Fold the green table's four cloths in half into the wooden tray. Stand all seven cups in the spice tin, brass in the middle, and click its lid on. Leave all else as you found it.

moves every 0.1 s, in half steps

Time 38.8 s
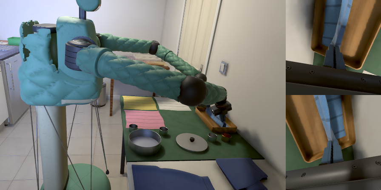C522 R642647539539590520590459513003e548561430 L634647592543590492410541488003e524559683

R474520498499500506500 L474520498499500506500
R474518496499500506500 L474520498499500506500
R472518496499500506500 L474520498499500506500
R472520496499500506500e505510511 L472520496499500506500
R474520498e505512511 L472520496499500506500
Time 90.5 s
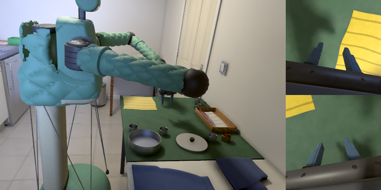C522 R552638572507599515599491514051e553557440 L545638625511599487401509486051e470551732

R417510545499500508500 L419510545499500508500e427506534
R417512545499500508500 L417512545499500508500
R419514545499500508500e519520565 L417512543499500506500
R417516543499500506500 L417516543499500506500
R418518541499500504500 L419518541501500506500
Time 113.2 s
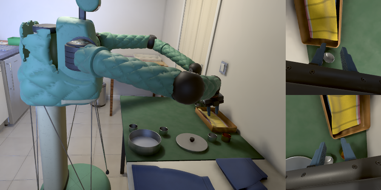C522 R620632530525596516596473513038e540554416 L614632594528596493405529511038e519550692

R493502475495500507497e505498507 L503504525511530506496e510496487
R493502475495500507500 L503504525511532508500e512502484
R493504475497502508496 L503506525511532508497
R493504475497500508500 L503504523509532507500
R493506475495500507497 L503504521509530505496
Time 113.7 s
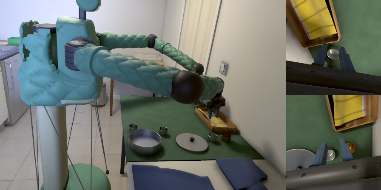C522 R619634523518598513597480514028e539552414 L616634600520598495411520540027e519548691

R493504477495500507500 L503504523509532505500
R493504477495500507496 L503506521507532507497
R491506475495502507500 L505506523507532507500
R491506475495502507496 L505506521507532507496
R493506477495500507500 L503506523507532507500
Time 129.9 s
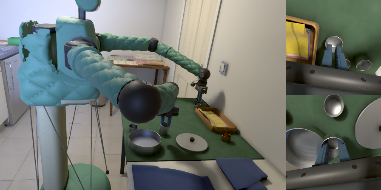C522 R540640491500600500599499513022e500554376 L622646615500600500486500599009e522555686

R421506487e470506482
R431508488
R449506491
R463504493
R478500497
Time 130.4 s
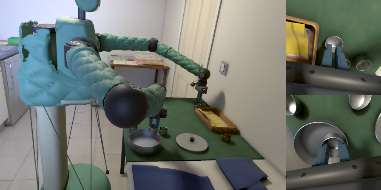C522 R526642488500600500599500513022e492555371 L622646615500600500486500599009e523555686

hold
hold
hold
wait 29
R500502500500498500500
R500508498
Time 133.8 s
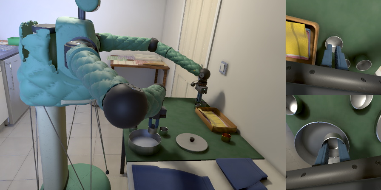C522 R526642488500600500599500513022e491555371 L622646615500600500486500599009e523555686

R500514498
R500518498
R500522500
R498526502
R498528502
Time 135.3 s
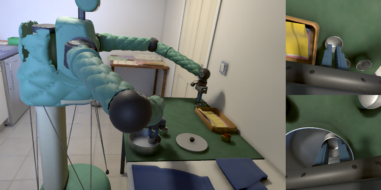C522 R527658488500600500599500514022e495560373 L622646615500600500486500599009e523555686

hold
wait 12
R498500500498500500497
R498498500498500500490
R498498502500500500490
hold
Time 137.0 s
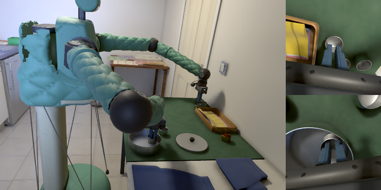C522 R528658488500600500599500514012e495560374 L622646615500600500486500599009e523555686

hold
hold
hold
R498498502500500500503
hold
R498498500500500500495
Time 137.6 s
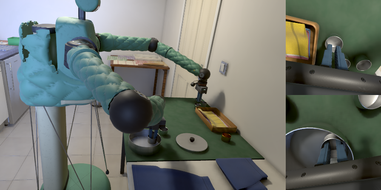C522 R527658488500600500599500514015e495560373 L622646615500600500486500599009e523555686

hold
hold
hold
R498496502
R498492502e511496508 L498498502e508506485
R498486502e511488506 Le508502483
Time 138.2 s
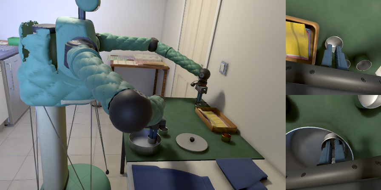C522 R527657488500600500599500514009e495560373 L622646615500600500486500599009e523555686

R498482502e511484508 L498498502e510500483
R498478502e511482508 Le508500483
R498472502e511478508 Le509498481
R498468502e509472505 Le511496481
R498464502e509470505 Le511496479
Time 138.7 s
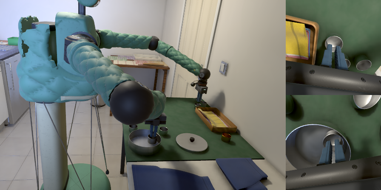C522 R527651488500600500599500514009e495554373 L622646615500600500486500599009e523551685

R498460502e509466505 Le511496479
R498456502e509462505 Le509492479
R498456502e509462505 Le511492477
R498452500e509460505 Le509492477
R498452500e509460505 L498500502e509494477
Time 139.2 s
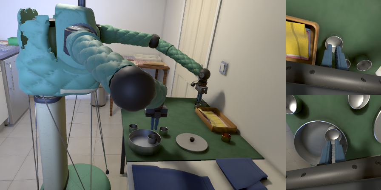C522 R527640487500600500599500514009e495544373 L622646615500600500486500599009e524547684

R498454502e509462505 Le509494477
R498454502e509462505 Le509492477
R498454502e509462505 Le509492477
R496462501e511468506 Le507496477
R498462502e511464508 Le510496475
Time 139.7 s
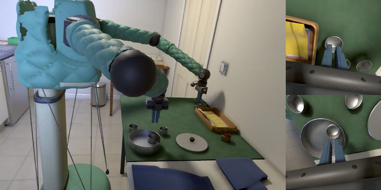C522 R527629488500600500599500514009e494534373 L622646615500600500486500599009e524543682

R498460502e513460508 Le508490475
R498460502e513460508 Le510490473
R498464502e511466508 L498496502e510494475
R498466502e511470508 Le508496475
R498472502e511474508 L498494502e507498477
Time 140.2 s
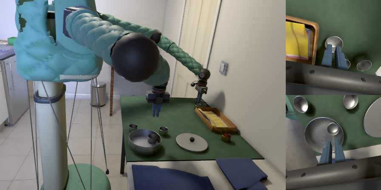C522 R528620488500600500599500514009e495524373 L622646615500600500486500599009e525538679

R498478502e511478508 Le507500477
R496484501e509486505
R498486502
hold
hold
hold
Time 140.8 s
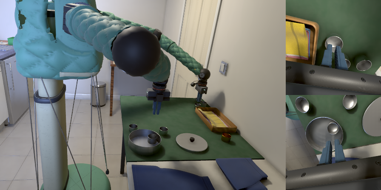C522 R528618488500600500599500514009e495520373 L622646615500600500486500599009e525536678

hold
R503500510
R509504519498500500500
R520512533
R526520542
R532530549
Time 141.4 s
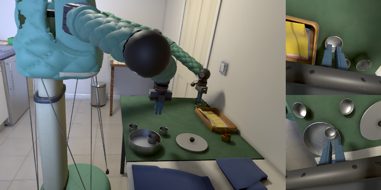C522 R532621494500600499599500514009e503522379 L622646615500600500486500599009e525536678

R535536551
R535544553
R533548551e566528562
R532554549e562528561
R528556544e554530558
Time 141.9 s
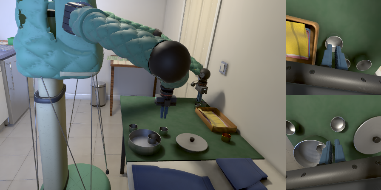C522 R541633506500600499599500514009e519529393 L622646615500600500486500599009e525536678

R520554531
R513550522
R507540511
R501528506
R500514502
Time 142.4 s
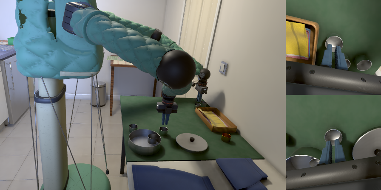C522 R545646511500600499599500514009e525535400 L622646615500600500486500599009e525536678

hold
hold
hold
R498506502500502500500
R498516502
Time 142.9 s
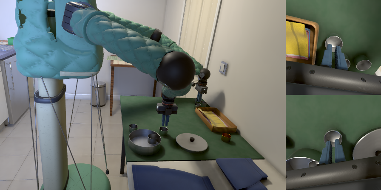C522 R545648511500600500599500513009e525536400 L622646615500600500486500599009e525536678

R496526501502500500500
R496530501
R498532500500500500500e512516518
R498532502e515512520
R498528502e510516516
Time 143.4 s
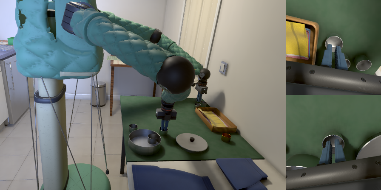C522 R545656511500600500599500514009e526540402 L622646615500600500486500599009e525536678

R498520502500500500507e508516515
R498510502
R498500502
hold
R498496502500500500506
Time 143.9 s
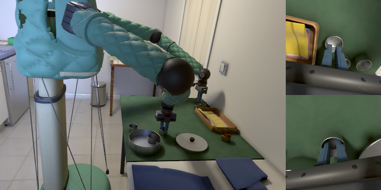C522 R545659511499600500599500513021e526541403 L622646615500600500486500599009e525536678

R498498502
R498498502500500500510
hold
hold
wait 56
R496486499
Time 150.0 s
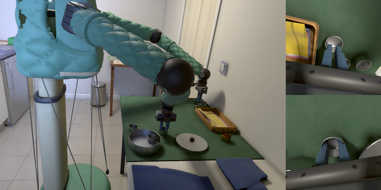C522 R545659511499600500599501513023e526542403 L622646615500600500486500599009e525536678

R496472499
R496454499
R494444497
R488436482
R481436465e475462464
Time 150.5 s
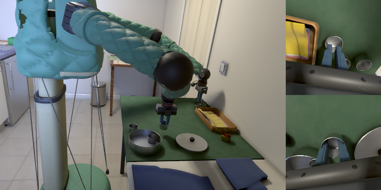C522 R544646509500600501599500514023e523536398 L622646615500600500486500599009e525536678

R471452445
R467472433
R462488424
R462492424
R462496424
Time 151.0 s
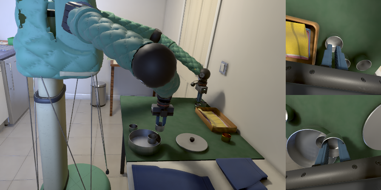C522 R535640490499600501599500513023e507530383 L622646615500600500486500599009e525536678

R464496424e436482453
R469500433e446484464
R478502444
R484506457
R490508470
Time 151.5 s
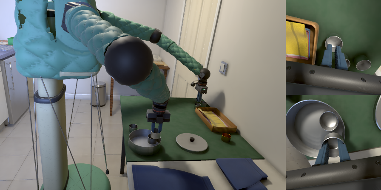C522 R529642475499600501599501513023e491526372 L622646615500600500486500599009e525536678

R494504485
hold
hold
hold
hold
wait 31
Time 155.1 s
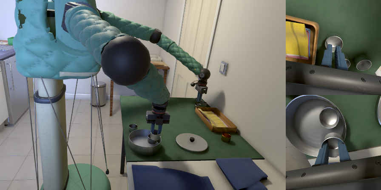C522 R529642474499600500599501513023e489526371 L622646615500600500486500599009e525536678

R498502502
R498508502498500498500
R498514502
R496518499
R498522500
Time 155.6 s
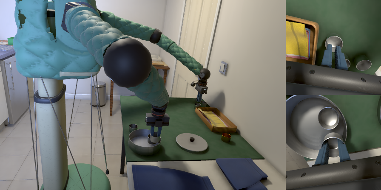C522 R529646474500600500599500513023e490527372 L622646615500600500486500599009e525536678

R498526502
R497528504
R498528502
R498526500e524508515
R498526500
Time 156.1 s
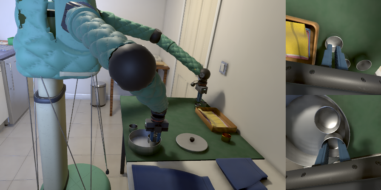C522 R529654474500600500599500513023e493530374 L622646615500600500486500599009e525536678

R500520502
R500516502
R498510502
R498506502
hold
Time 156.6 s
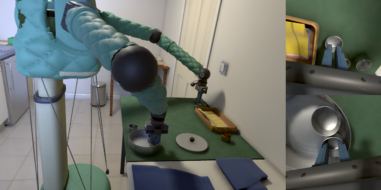C522 R529657474501600500599499513023e495531375 L622646615500600500486500599009e525536678

hold
hold
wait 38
R498502502
R498500502502500502494
hold
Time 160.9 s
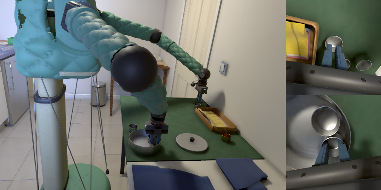C522 R529657474501600500599499513023e495531375 L622646615500600500486500599009e525536678

R498500500
hold
hold
hold
R496496501500500500493
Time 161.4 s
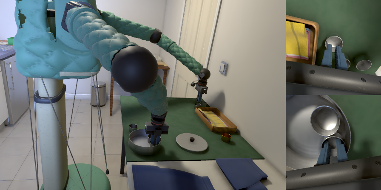C522 R529657474500600500599500513016e495531375 L622646615500600500486500599009e525536678

hold
R498496502
hold
R498494502
R498490502
R498478502
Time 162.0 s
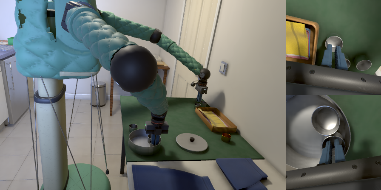C522 R529656474500600501599500513009e494531374 L622646615500600500486500599009e525536678

R498462502
R498450502
R498444502
R496452501
R498464502
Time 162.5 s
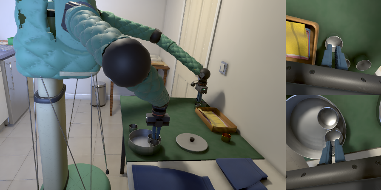C522 R529645474500600501599500513009e490527371 L622646615500600500486500599009e525536678

R498480502
R498490502
hold
hold
R490494511
R483490524498500500500e530502516
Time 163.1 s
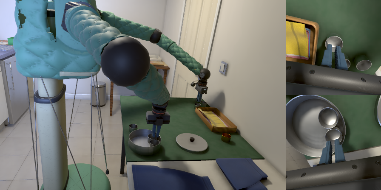C522 R529643474500600501599500513009e489526371 L622646615500600500486500599009e525536678

R472488541
R466488554
R455492564
R445496573
R443498575e564530547
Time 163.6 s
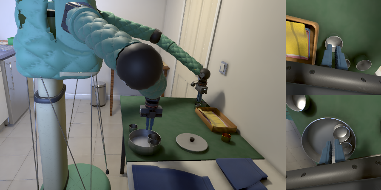C522 R520641488500600500599500513009e499531377 L622646615500600500486500599009e525536678

R439498576e565532552
R439500576e567536556
R439504574e564542560
R447510563
R456512552
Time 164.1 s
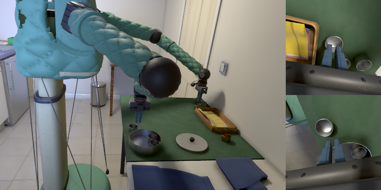C522 R505642507500600500599500513009e514541391 L622646615500600500486500599009e525536678

R469516536
R478518525
R488512514
hold
hold
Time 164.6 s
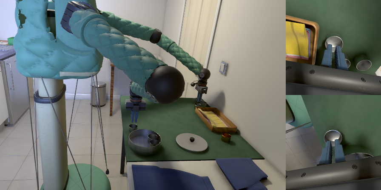C522 R500646512500600500599500513009e518547397 L622646615500600500486500599009e525536678

hold
R498506500
R496514499500498500500
R496526501
R498532502
R498534502e507512511
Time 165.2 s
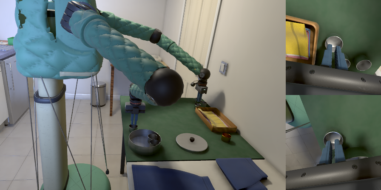C522 R500651512500600500599500514009e518550398 L622646615500600500486500599009e525536678

R496530501e509510511
R496524501e507508509
R498518502500500500507
R500508502
R498502502
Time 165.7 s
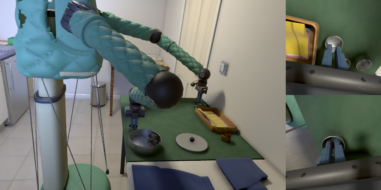C522 R500657512500600500599500514010e519552399 L622646615500600500486500599009e525536678

hold
R496496499500500500507
hold
R498498502500500500510
hold
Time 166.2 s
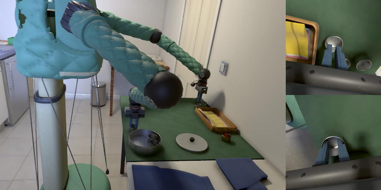C522 R500657512500600500599500514022e518552399 L622646615500600500486500599009e525536678

hold
hold
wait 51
R498486500
R498472500
R498454500
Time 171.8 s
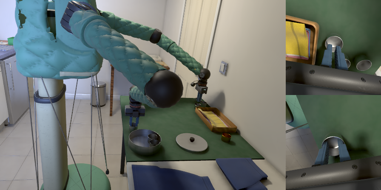C522 R500654512500600500599500514023e518551398 L622646615500600500486500599009e525536678

R500444498
R508436483e493452475
R517438464
R524452443
R528474429
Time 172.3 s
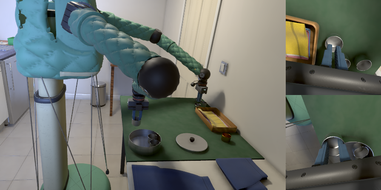C522 R505640503500600500599500514023e512540389 L622646615500600500486500599009e525536678

R529488423
R529494423e437458447
R529496421e436458451
R529496421e436462455
R527496423e435472461
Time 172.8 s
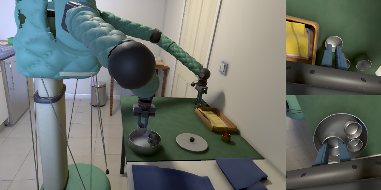C522 R513640483500600500599500514023e493529373 L622646615500600500486500599009e525536678

R527498423e435476463
R524500431e448476470
R518504442
R514506458
R508508471
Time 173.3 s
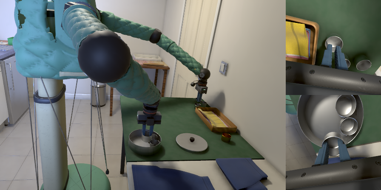C522 R518641467500600500599500514023e478524365 L622646615500600500486500599009e525536678

R504504486
hold
hold
hold
hold
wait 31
